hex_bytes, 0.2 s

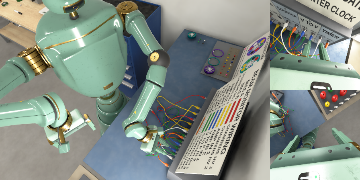R -273 587 216, 0 100 0, -83 0 -55, 110. L 44 828 229, 62 74 -24, -35 -1 -94, 28. Base. Camera 993, -9 82 56, 99 11 0

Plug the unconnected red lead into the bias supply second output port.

8008008008008008000007C975D7B793F7D16A2BF0800800800
